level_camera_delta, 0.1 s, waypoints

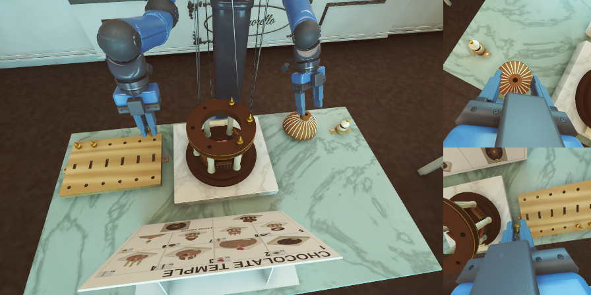R -192 457 342, 3 97 -25, -99 0 -13, 15. L 303 533 500, 25 85 -47, -89 0 -46, 63. Base. Camera 635, 0 85 53, 100 -1 0

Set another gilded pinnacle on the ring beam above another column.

R546479485500500499495 L500500500 B500500500
